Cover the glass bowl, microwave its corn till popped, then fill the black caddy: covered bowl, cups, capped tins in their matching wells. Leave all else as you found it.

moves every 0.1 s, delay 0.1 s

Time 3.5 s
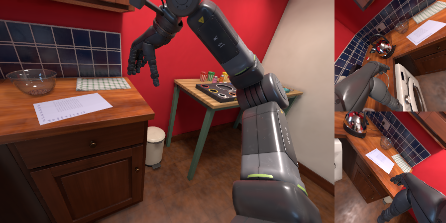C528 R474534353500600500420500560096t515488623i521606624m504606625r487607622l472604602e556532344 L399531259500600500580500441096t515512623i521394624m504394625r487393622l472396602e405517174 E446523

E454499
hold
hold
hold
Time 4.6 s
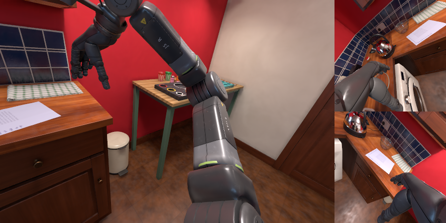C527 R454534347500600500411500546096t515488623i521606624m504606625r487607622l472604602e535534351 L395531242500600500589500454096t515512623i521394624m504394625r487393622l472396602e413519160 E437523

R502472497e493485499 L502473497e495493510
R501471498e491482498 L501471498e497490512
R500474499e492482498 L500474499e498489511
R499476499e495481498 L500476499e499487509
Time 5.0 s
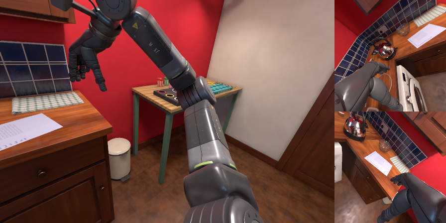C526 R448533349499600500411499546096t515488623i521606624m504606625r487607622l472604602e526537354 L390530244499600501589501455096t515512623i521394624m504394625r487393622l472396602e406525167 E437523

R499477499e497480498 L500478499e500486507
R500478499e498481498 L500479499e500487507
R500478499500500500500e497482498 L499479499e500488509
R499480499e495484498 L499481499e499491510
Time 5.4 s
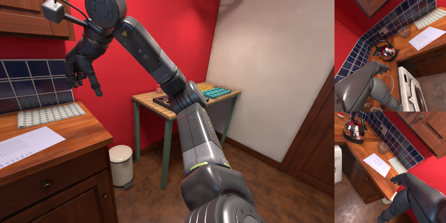C524 R443535352499600500411499545096t515488623i521606624m504606625r487607622l472604602e519540355 L385532247499600500589501455096t515512623i521394624m504394625r487393622l472396602e401531173 E437523

R499485499e496487499 L499486500e498495510
R499493499500500499500e498493500 L499493500499500499500e496501509
Le497504506
L500500498500500500500
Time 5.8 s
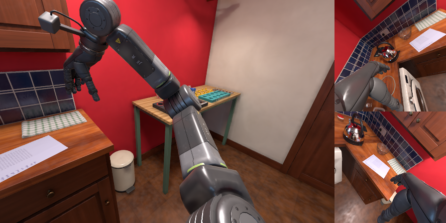C524 R439539354500600500411500545096t515488623i521606624m504606625r487607622l472604602e515544357 L381535249501600500589499455096t515512623i521394624m504394625r487393622l472396602e397538178 E437523

hold
hold
hold
Lt500502499i500497498m500499499
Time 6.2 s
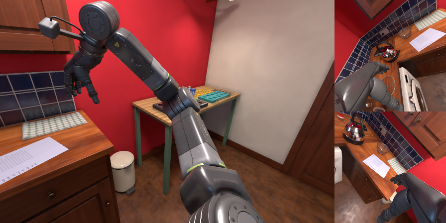C524 R439539354500600500411500545096t515488623i521606624m504606625r487607622l472604602e515544357 L381536248500600500589500455096t515512623i521394624m504394625r487393622l472396602e397538178 E437523

Lt500509496i500489495m500493497r500497498l500499499
Lt500517490i500481488m500485491r500489494l499493495
Lt499519487i500479486m500483489r500485491l499489492
Lt500516488i500486489m500484487r500484488l498481484
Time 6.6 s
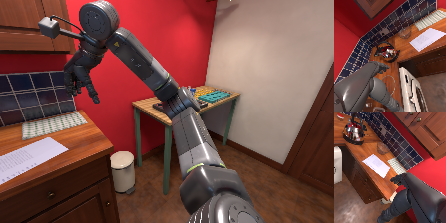C524 R439539354500600500411500545096t515488623i521606624m504606625r487607622l472604602e515544357 L381535248500600500589500455096t515524617i521382618m504384620r487387618l472394601e397538178 E437523

Lt499509492i500492492m500489491
Lm500493494r500493494
Lr500494495l499496495
Lt500500499m500499499l499496495
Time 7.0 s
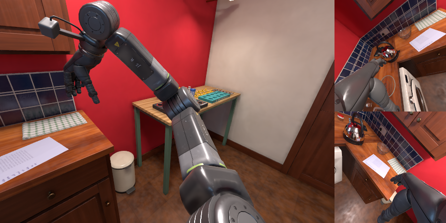C524 R439539354500600500411500545096t515488623i521606624m504606625r487607622l472604602e515544357 L381535248500600500589500455096t514536607i521371608m504370609r487373607l470378587e397538178 E437523

Rt500498499i500503498m500501499 Lt501500499l499497496
Rt500491496i500511495m500507497r500504498l500501499
Rt500483491i500517491m500515491r500509495l499507495
Rt500480486i500521485m500517488r500519488l499511492
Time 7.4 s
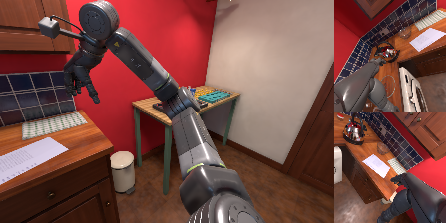C524 R439539354500600500411500545096t515483621i521610623m504610624r487609621l472604602e515544357 L381535248500600500589500455096t515536606i521371607m504369608r487369604l470377586e397538178 E437523

Rt500484487i500516487m500516487r500519486l498519484
Rt499491492i500511490m500511491
Rt499497496i500505495r500507493
Rt500499499i500502498m500503498l499504495
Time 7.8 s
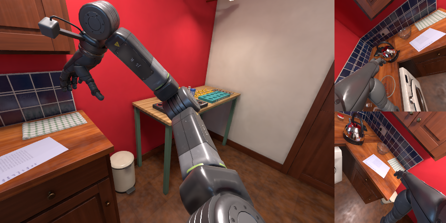C524 R439539354500600500411500545096t515464607i521629608m504629610r487628607l470621588e515544357 L381535248500600500589500455096t515536606i521371607m504370608r487369604l470377586e397538178 E437523

Rt501500499i500500499l499504495
R500499498l499503496
R499499498499501501500
R497499496497501502500
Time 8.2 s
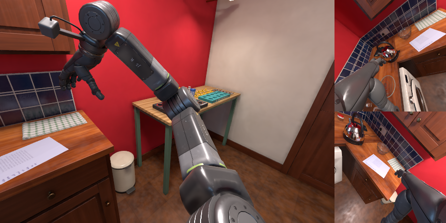C524 R439539354500600500411500546096t515464606i521630607m504630608r487631604l470624585e515544357 L381535248500600500589500455096t515536606i521371607m504370608r487369604l470377586e397538178 E437523

R496499495496502503500
R494499493494503504500
R492499492493504506500
R491500491491504506500e503503501
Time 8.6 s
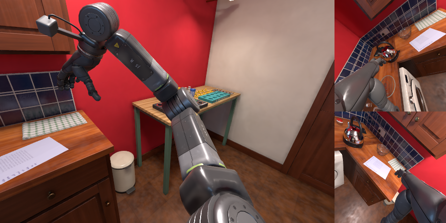C524 R436539352495600493413499549096t515464606i521630607m504630608r487631604l470623586e515546357 L381535248500600500589500455096t515536606i521371607m504370608r487369604l470377586e397538178 E437523

R490500489489505507500e503503501
R488499488486506508500e502503501
R487498486484507508500e501504501
R486497486482507509500e502503501
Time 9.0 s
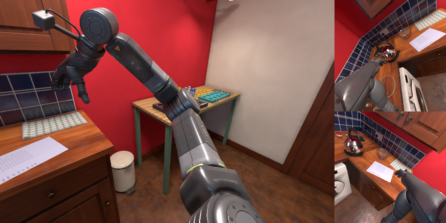C524 R430539346482595474417500556096t515464606i521630607m504630608r487631604l470623586e516547357 L381535248500600500589500455096t515536606i521371607m504370608r487369604l470377586e397538178 E437523

R485496484480508509500e501504501
R485494483478509509500e500505501
R485492482475510509500e500505501
R485491483472510508500e503508502
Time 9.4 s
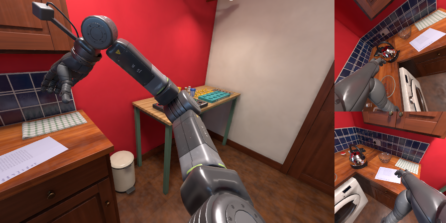C524 R424536340468582453424508564096t515464606i521630607m504630608r487631604l470623586e517548358 L381535248500600500589500455096t515536606i521371607m504370608r487369604l470377586e398538178 E437523

R485490483470510508500e504508502
R486487484467511507500e505508502
R486487485464511506500e504509502
R487482487462511505500e503507501
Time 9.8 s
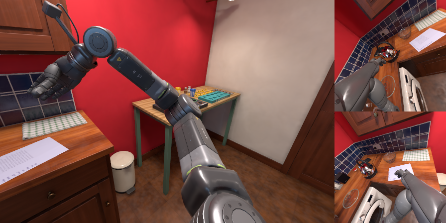C524 R417532333452551428432530567096t515464606i521630607m504630608r487631604l470623586e517552359 L381536248500600500589500455096t515536606i521371607m504370608r487369604l470377586e397538177 E437523

R488483489460511503500e502507501
R489482493458510502500e503507501
R490479496455510501500
R492480499452509500500
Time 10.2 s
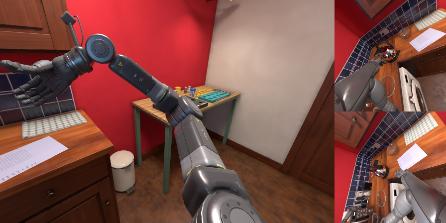C524 R412522329439502421439563549096t515464606i521630607m504630608r487631604l470623586e519554359 L381535248500600500589500455096t515536606i521371607m504370608r487369604l470377586e398537178 E437523

R493481501451508498500
R493482504450507497500
R494484507449505496500e506507501
R494487509447503495500e506506501
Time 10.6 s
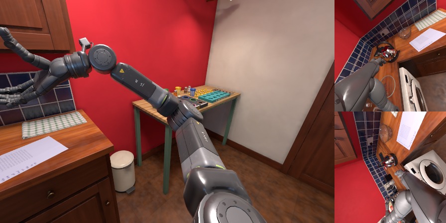C524 R407512332430450450445584493096t515464606i521630607m504630608r487631604l470623586e520558359 L381535248500600500589500455096t515536606i521371607m504370608r487369604l470377586e398538178 E437523

R494489510446502494500
R494493510445500494500
R494495511444498494500
R494500511443496493500
